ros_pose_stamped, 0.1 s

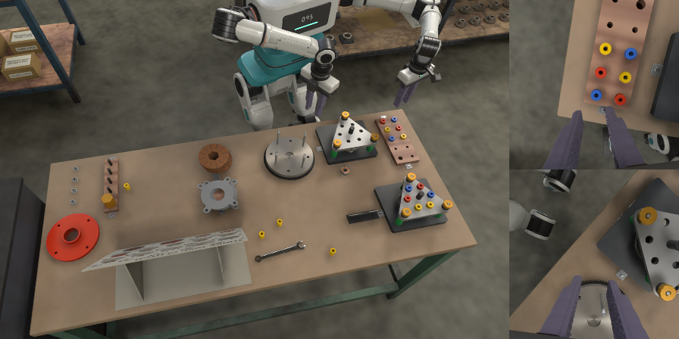R 412 -107 163, 0 1 -100, 95 31 1, 37. L 498 244 118, -1 0 -100, 7 -100 -1, 32. Base. Camera 1119 -705 1157, -48 24 -84, 45 89 0
right_pose: {position: {x: 0.4119, y: -0.1069, z: 0.1628}, orientation: {x: -0.589, y: -0.808, z: -0.004, w: 0.000}}
right_gripper: {position: 0.0367}
left_pose: {position: {x: 0.4982, y: 0.2442, z: 0.1181}, orientation: {x: -0.999, y: -0.033, z: 0.005, w: 0.003}}
left_gripper: {position: 0.0320}
base: {forward: 0.0000, left: 0.0000, turn_left: 0.000}

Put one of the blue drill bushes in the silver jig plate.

right_pose: {position: {x: 0.3979, y: -0.1568, z: 0.1628}, orientation: {x: -0.590, y: -0.808, z: 0.000, w: 0.000}}
left_pose: {position: {x: 0.5084, y: 0.2402, z: 0.0821}, orientation: {x: -0.997, y: -0.081, z: 0.001, w: 0.000}}
